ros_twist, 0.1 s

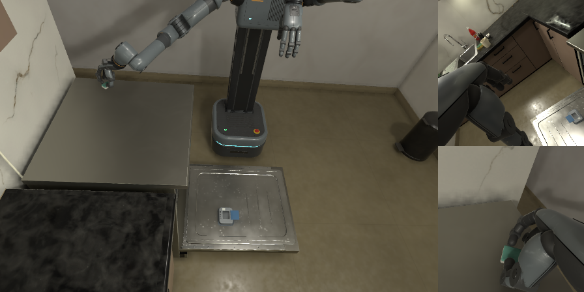R 504 -759 892, 29 -21 -94, -71 -71 -6, 10, tips 17 27 108, 25 63 109, 6 44 66, -13 41 58. L 606 -24 1210, 0 0 -100, -100 0 0, 96, tips 17 13 122, 29 -106 123, 6 -107 125, -18 -107 121. Camera 1538 -320 1720, -64 8 -76, 2 100 9

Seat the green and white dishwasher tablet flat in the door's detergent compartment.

right_twist: {linear: {x: 0.092, y: 0.188, z: 0.013}, angular: {x: -0.02, y: 0.00, z: 0.68}}
right_gripper: {position: 0.000}
right_thumb: {thumb_x: 0.000, thumb_y: 0.000, thumb_z: 0.000}
right_index: {index_x: 0.000, index_y: 0.000, index_z: 0.000}
right_middle: {middle_x: 0.000, middle_y: 0.010, middle_z: -0.007}
right_ring: {ring_x: -0.001, ring_y: 0.010, ring_z: -0.009}
left_twist: {linear: {x: 0.000, y: 0.001, z: 0.000}, angular: {x: 0.00, y: 0.00, z: 0.00}}
left_gripper: {position: 0.096}
left_thumb: {thumb_x: 0.000, thumb_y: 0.000, thumb_z: 0.000}
left_index: {index_x: 0.000, index_y: 0.000, index_z: 0.000}
left_middle: {middle_x: 0.000, middle_y: 0.000, middle_z: 0.000}
left_ring: {ring_x: 0.000, ring_y: 0.000, ring_z: 0.000}
